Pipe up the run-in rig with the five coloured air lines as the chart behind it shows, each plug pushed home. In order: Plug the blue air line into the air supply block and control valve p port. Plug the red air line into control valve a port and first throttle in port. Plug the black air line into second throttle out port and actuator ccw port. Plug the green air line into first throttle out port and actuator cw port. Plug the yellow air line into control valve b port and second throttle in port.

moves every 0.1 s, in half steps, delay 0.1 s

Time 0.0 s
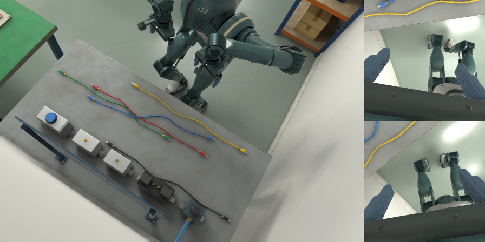C569 R507771437501600500440501580110e469729501 L553771400500600501440500580110e627729395

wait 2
L503500499500498500500
L503500497500496500500
L506502496501492503500
L509502493503488503500e516510504
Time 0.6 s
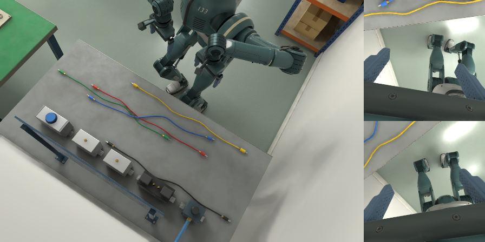C569 R507771437501600500440501580110e469729501 L554771400500600501438499578110e628729395

L512502492503486503500e519510505
L514504492502484505500e520516503
L516506491502482505500e522520504
L516508491504480506500e523526502
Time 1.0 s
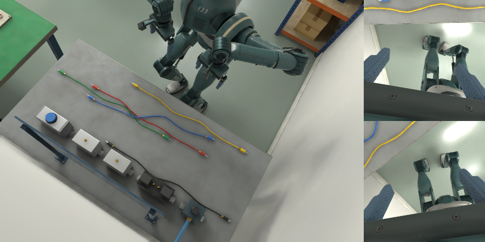C569 R507771437501600500440501580110e469729501 L557772398496600503428495569110e633733395

L516508491507478505500e523526502
L515510493507478505500e523530500
L515514493506476507500e523534500
L513516494508476507500e522540498
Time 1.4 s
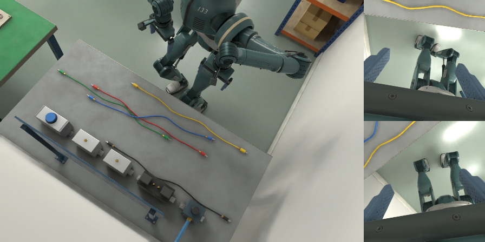C569 R507771437501600500440501580110e469730501 L560774396491599507419489558110e637738395

L510518497511476506500e518540496
L507518498512476507500e515544495
L504520501513476505500e512546492
L500522504513478505500e506548489
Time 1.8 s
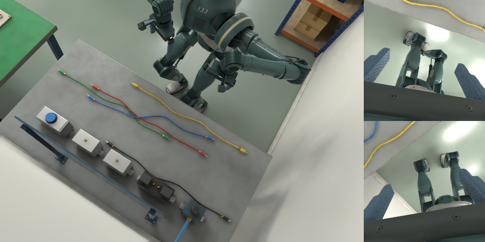C569 R507771437501600500440501580110e469729501 L562778396484598513411480540110e641748395

L495522507513480505500e500548487
L490520511514482503500e494546483
L484520513513484500500e487544478
L479520516511486500500e480544473
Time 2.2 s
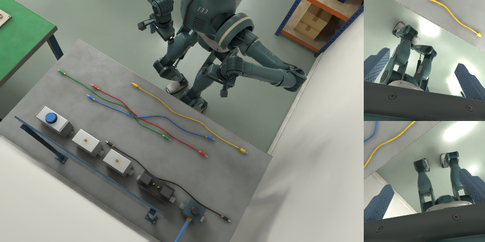C569 R507771437501600500440501580110e469730501 L560782398479596520406475524110e641758392

L476518519511486500500e476536474
L475516521510488497500e470528476
L475514523508490496500e465524474
Re499500502 L472512524505492493500e461518473
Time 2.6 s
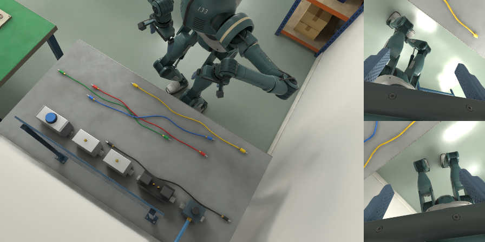C569 R507771437501600500440501580110e469730501 L555786402479594525404475512110e634767385

L472508524503492492500e456510475
Re500500500 L471506528499492491500e451500471
L473506526495492490500e453492476
Re500496500 L479504522493492489500e456484480
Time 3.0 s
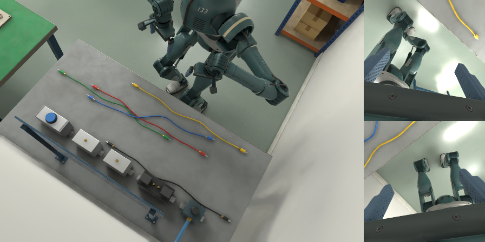C569 R507771437501600500440501580110e469729500 L549788408484596524402482506110e624768379

L482504519492492488500e459476485
L486502516487492489500e462472486
L486500514485490488500e460468487
L490500511485488488500e465464491
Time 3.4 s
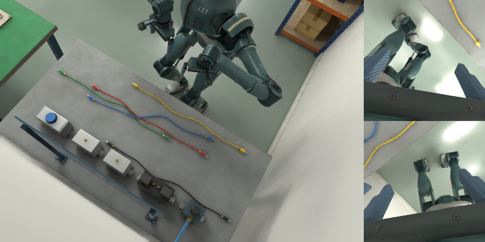C569 R507771437501600500440501580110e469729501 L546789411490598516401490502110e617764377

L493500506483488489500e469458497
L497498503482488491500e474456501
L498498499481486493500e477458504
L500498496479486492500e481456506
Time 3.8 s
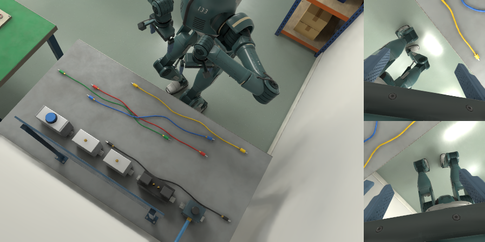C569 R507771437501600500440501580110e469729501 L545789412497600502400497493110e610755376

L503496492479486492500e484456509
L505494493481486493500e488458510
L505494491482486496500e491462512
L506494489484486496500e493464512
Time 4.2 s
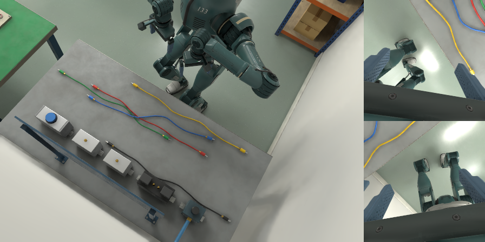C569 R507771437501600500440501580110e469729501 L545788410504599485402501481110e606743378

L506496489484486496500e496468511
L505496491486488497500e496472511
L505494491488490498500e498476510
L505494493490492498500e499480508
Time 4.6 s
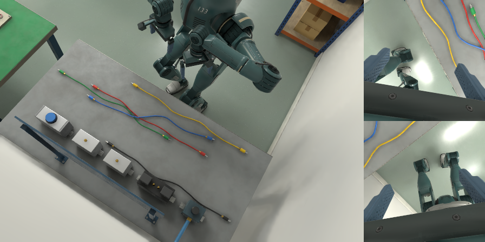C569 R507771437501600500440501580110e469729501 L547787408508597477404501472110e605738380

L504496495492494499500e500486506
L502498494
L501498496498498499500
hold
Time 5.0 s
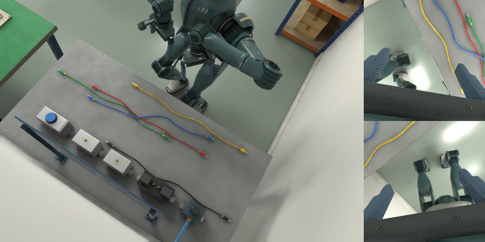C569 R507771437501600500440501580110e469729501 L547786407509596472405500469110e605735381

hold
hold
B503503503
B509508510
B515515518
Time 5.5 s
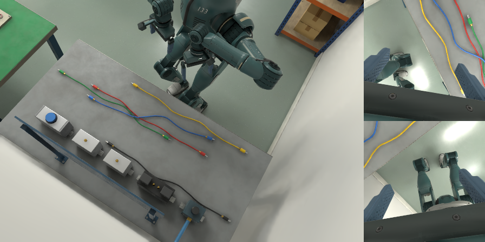C569 R508771436501600499439501580110e469729500 L548786407510595472405500468110e605735381

B521521525
B526526531
B531530537
B534534541
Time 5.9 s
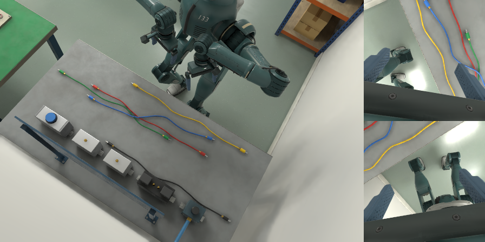C569 R512771417501600500433501574110e467729473 L554786391512595473408500460110e615735369

B535536543
B536537544
B535536543
B534534540
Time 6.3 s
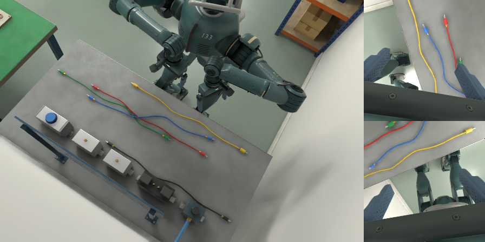C569 R520771392501600500425501566110e469729447 L565786371515596474414500450110e626735358

B531531537
B527527533
B522522527
B516516520
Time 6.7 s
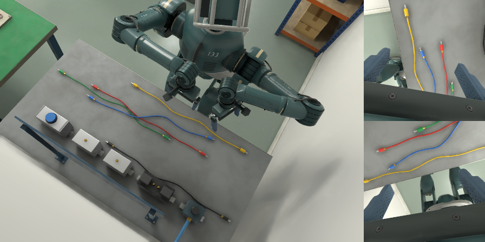C569 R531771368501600500418501557110e474729417 L578786352518596477420500440110e640735346

B510510513
hold
hold
hold
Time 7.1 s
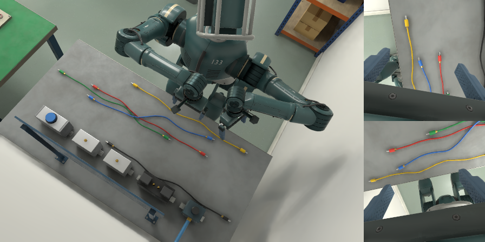C569 R535771359501600500415501553110e477729406 L583786346519596477423500437110e646735343

hold
hold
hold
hold
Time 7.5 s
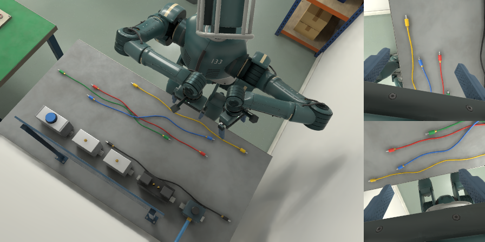C569 R535771360501600500415501553110e476729406 L583786347519596477423500437110e646735343

R473516509497512501495 L495512502500496500495
R446534520494524504488 L490526505498492499488
R419548530493532506500 L485538507497490497500
R406556536491538507490 L484544509497486497493
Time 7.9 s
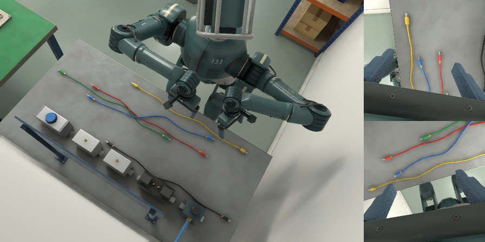C569 R525778364498600497425501566098e467731412 L581791347521595477426500433098e642735341

R401560536492542510500e430514564 L484546509498486499500
R399560537492544510493e437514566 L481548510498486499492
R399560537494544511500e442518566 L483548511497486497500
R399560537494542511492e449524562 L482548508497486497492
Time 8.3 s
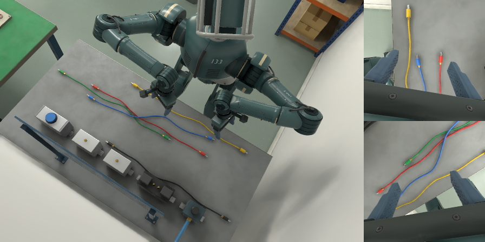C569 R505789371490599493446501584083e455734423 L578800349525594478433500426083e635734338

R396562538496542511500e454526562 L482548508496484499500
R398562539498544512492 L481548510498484499493
R398562539497544514500 L481548510499486497500e447502487
R398562539497544514493 L484548509499486497492
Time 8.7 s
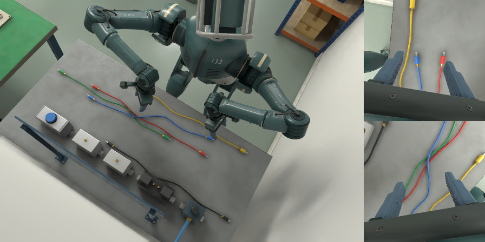C569 R483803379480598495476500597068e445739436 L574811352529593479442500419068e624734334

R398560539500546513500 L484548509497484497500
R398560539501546513492e480528544 L481548510497484497492
R398562539501544513500 L482548508499486497500
R399560537501544513493 L484546509499486497493
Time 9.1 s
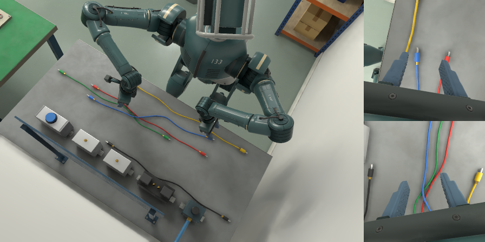C569 R457818389469595505515500599053e438749450 L570822354535592482453500412052e609738331

R401558538504542512500 L484546509499486497500
R406556536504538512495 L484544509498486499495
R418550532503532510500 L486540508498488499500
R432542528504526508500 L486534508499492497500
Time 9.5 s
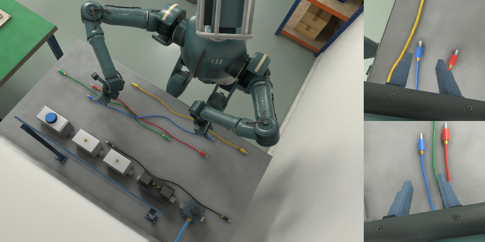C569 R439830396465592516540500591041e436755455 L567831355538591484462500408040e601742329

R450530520502518505500e498508506 L490524505501494498500
R465520513500512504500 L495516502500496500500
R481508506 L497508501
R495504502500502500497 L499502502500500500497
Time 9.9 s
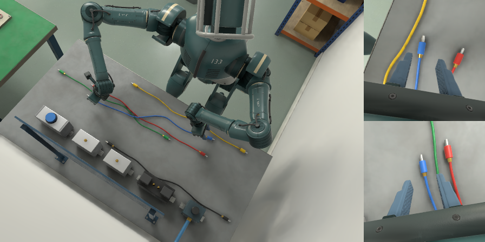C569 R429836400464591522552500586041e435758457 L565836357540590485466500406040e596746328

L500500500500500500497
L500500500
L500500500500500500497
hold
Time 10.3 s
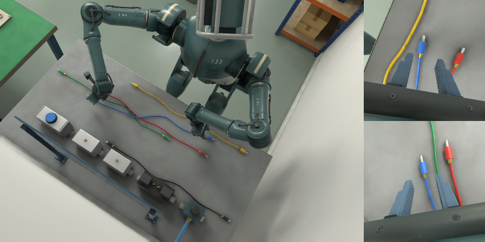C569 R429836400464591522552500585038e435758457 L565836357540590485466500406037e595746328

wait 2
R493518502500500500491e497516501 L506516500500498500491
R485536505500500500485e495530507 L513532500499496502485
R479544509 L517540500e500518496
R479542509 L518540498500498500500e503520492
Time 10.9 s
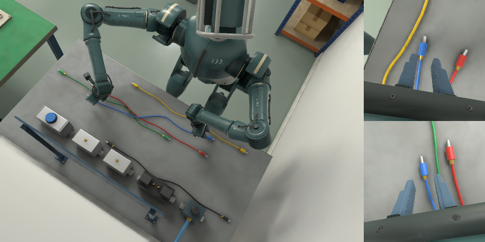C569 R427840401464591522552500585028e435761457 L566839357540591486467500406022e595748328

R484538509 L516536497500498500500e510534489
R488532508 L514532497e517542487
R492522505 L510524495e514530492
R494516504 L505516498
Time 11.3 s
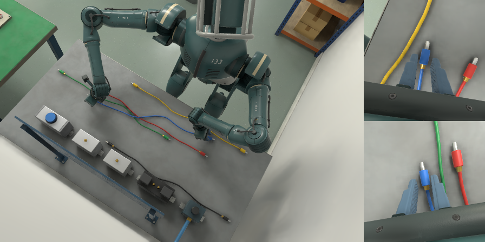C569 R424848402464591522552500585023e434764457 L570847356540591486468500405022e597755326

L503508499
hold
hold
R499502502502500501477 L502500501500500500477
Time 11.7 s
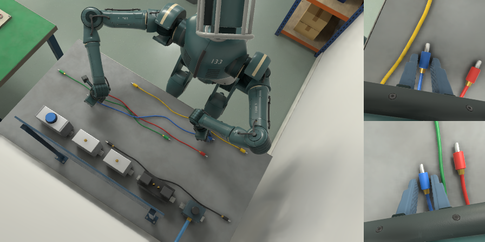C569 R423850403464591522552500585023e434765458 L571849356540591486468500405022e598757325

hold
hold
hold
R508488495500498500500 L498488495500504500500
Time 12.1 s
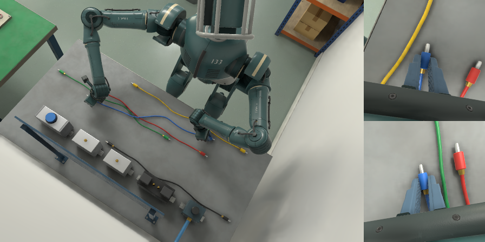C569 R423850403464590522552500585014e434765457 L571849356540591486468500405013e598757325

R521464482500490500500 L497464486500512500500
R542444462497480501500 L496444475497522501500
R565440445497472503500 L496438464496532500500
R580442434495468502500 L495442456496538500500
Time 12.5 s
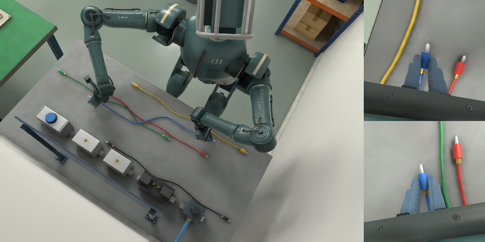C569 R430841397461590517543501590014e434763456 L570841352537591480457498410013e601752326

R586452429496468500500 L495450451496538500500
R592460425496466500500e517474432 L493456449495540502500
R592466423496464500500e524472424 L492462448495540502500
R593468421496464500500 L492470448495540502500e548490507
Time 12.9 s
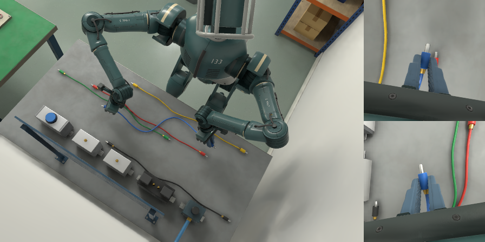C569 R451830380457590502515505599014e438756440 L568829340526591467430494429013e612743329

R596474420496466500500 L492474446495540502500e561508503
R597480421494464500500 L493478444495542502500e563514504
R597486421494464500500 L492484446497542503500e559514507
R596490420494464500500 L492490448497542503500e562528506
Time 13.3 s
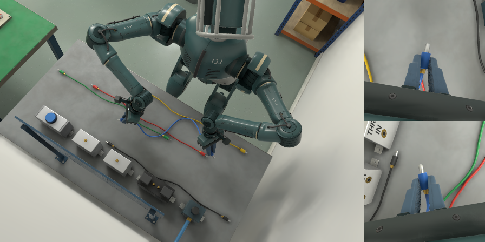C569 R470826365458590488491509599014e445753427 L567825329514590458413491451013e622744329

R596496420496462499500 L494496447497542503500e563532508
R598502419496462499500 L495502445499544504500e562534512
R598508419494464498500 L492506446499544504500e557538513
R597514421494462498500 L492512446499544504500e555538514
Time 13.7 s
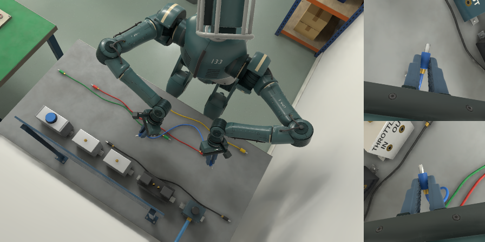C569 R492826347463589475464512593014e456753411 L565824318496590456403487482013e636750331

R597518421494462498500 L492518446499544504500e546528515
R596520420495462496500 L490522445499544504500e534528512
R593524417495462496500 L490524445500544504500e528532510
R586528412495462496500 L487526442500544504500
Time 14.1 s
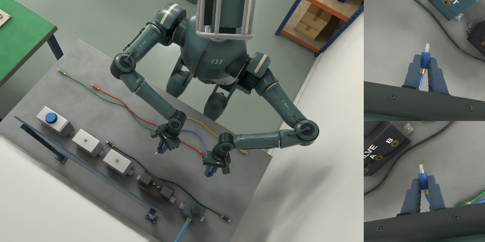C569 R516830327476589461437516576014e474760395 L562829304477589460403483519013e647759335

R578530411495464496500 L484530439500542504500
R564532415495466496500 L482532440500540504500
R544532422495472496500 L480530444501534503500
R522528436497478497500 L481526453499526502500
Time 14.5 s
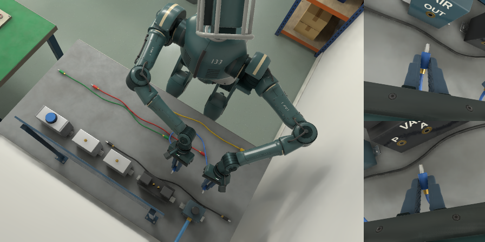C569 R529836311487588455422519559014e485767389 L559835292464588469412479543013e646762334

R505522451499486497500 L482520463499518502500
R498514470498492499500 L489514479500510500500
L495506492
hold
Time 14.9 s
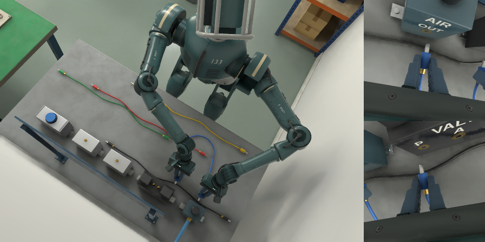C569 R531840302493588453417521551014e492773387 L556839285460588473418478553013e641764331

R497500501 L500498500
hold
hold
R488500498506500496500 L500502494503500499500
R479500494512498492500 L501506485505500498500
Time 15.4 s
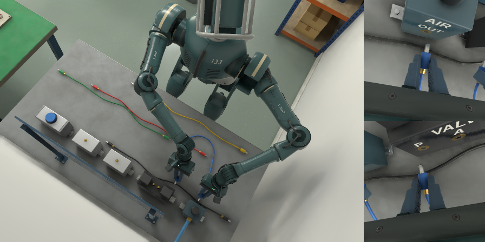C569 R531840302493588452417521551014e492773387 L556839285460588473418479553013e641764331

R478502490511498493500 L497506484
R483502487505498498500 L496502488503500499500
R489500490 L495500490
R493498491500500500500 L495500490
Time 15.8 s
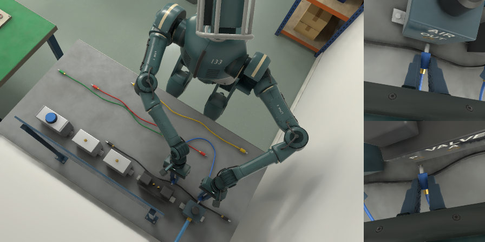C569 R527841300497591458417521551014e492775387 L555840282461589475417478552013e638764330

R495500490 L495502492
R495500490 L495500490
R495500492 L493500491
R493500491 L493500491
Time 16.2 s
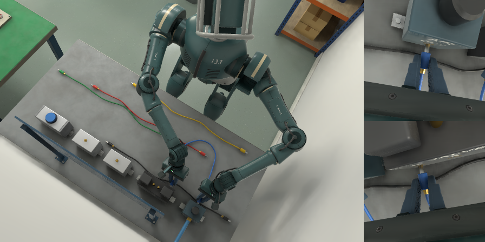C569 R526840298497591458417521551014e494776387 L554840280461589476417478552013e636764329

hold
R497502497
hold
hold
R493502489 L493498489
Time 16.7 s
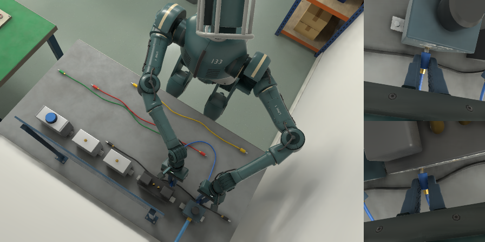C569 R525840297497591458417521551014e495776387 L554840279461589476417478552013e635765329

R489502483 L489498483
R486502480 L486498480
R484502475 L485500477
L486500480
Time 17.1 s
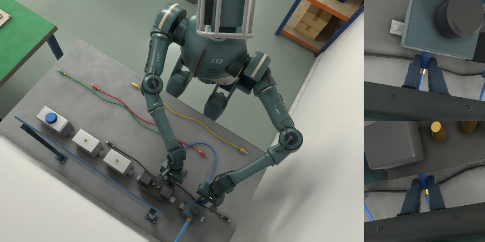C569 R524840295498591460417521552014e498777386 L552840277462589477417478552013e633765328

hold
hold
R495502492 L496500494
R499502502 L501500503
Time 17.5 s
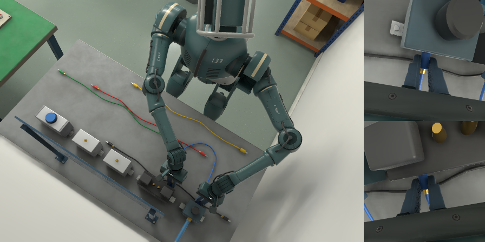C569 R524840295497591459417521552014e498777386 L552840277462589476417478552013e633765328

R500502504 L502498505
hold
hold
L500498500 B500500500
hold
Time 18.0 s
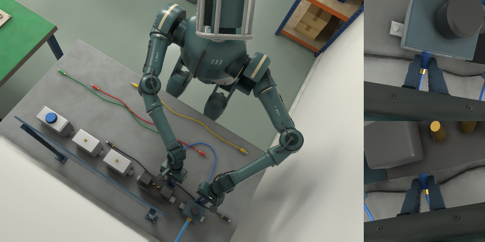C569 R524840295497591458417521551014e496777386 L552840277461589475417478552013e634765328

hold
hold
R499502502502500501512 L500498500500500500512
hold
hold
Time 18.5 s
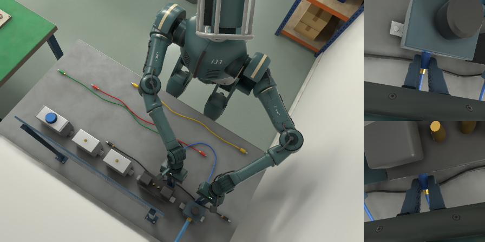C569 R524841295497591458417521551021e496777386 L552840277461589476417478552019e634765328

hold
R499498502 L501500503
R493482519500508500500 L507486511498492499500
R481464540500518500500 L515468523498484499500
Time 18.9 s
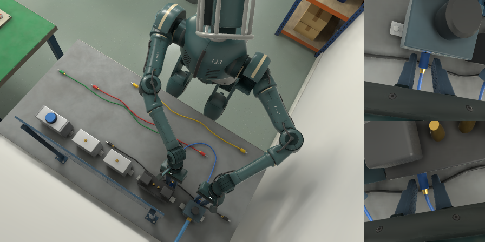C569 R524841296497591458417521551026e496777386 L552840278461589476417478552025e634765328

R462460563499526502503 L517462536499474497500
R444466582500532504500 L511466545499466497503
R432474592503536503500 L506474547497464497500
R425478598505538504500 L503480548498462495500
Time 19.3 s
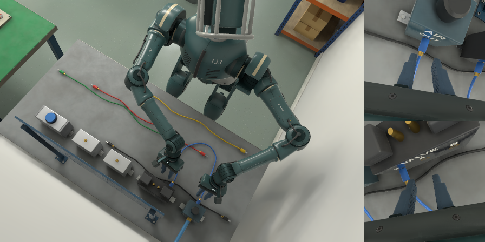C569 R514832311486591460429519568029e476765393 L556832286469589467408480533028e639760331

R423484597505538504500 L501484549500462496500
R424490596505538504500 L497486548500464496500
R422492595505538504500 L497490548500464496500e473482492
R422492595505538504503 L499492549501462496503e467480492
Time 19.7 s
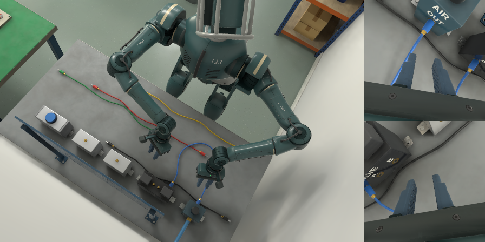C569 R498829332474591469451516586029e461758404 L556829297483590459401485507028e635756330

R422494597505538504500 L499496549501462496500
R423498599505538504503 L499498549501462496500
R422500597508538503500 L499498549501462496500
R422502597508538503500 L498500551502462494503
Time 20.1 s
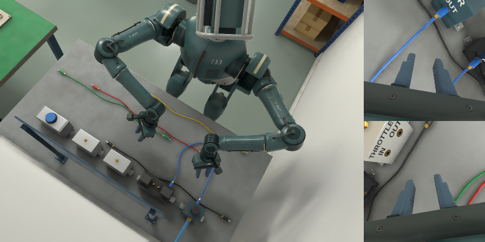C569 R483828350465591478473513596033e452756414 L556828306497590457402488482031e629754328

R422504595506538502500 L498504551502462494500
R424506596506538502500e462496573 L497506548501462496500
R423510597508540501500e465498579 L499510549503462497500
R423512597508540501503e468506582 L499512549504462495500
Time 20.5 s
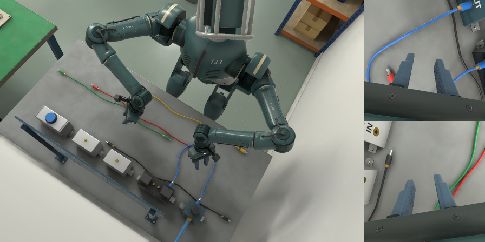C569 R466829371460591493501508600033e442755431 L556828317512590459411492455034e618753326

R424514596506538500500e473512586 L499512549504462495500
R427514594506536500503e479512586 L497514548503462497503
R430516591506536500500 L499516549503464497500
R431516590506532500500 L500516547503468497500
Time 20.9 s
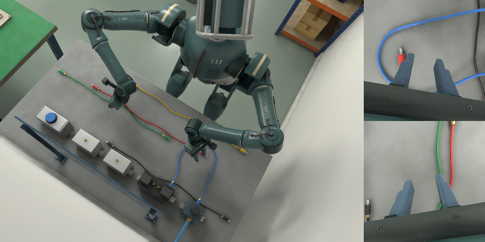C569 R449831393460591509530503595038e436757450 L556831328526591467428496431037e608754325

R437514577504526500500 L498514540503474499500e472504500
R448512566504522500500 L498514533503478499500
R462510550502516501500 L499510525503484499500
R472510535502510501500 L499508519503490499500
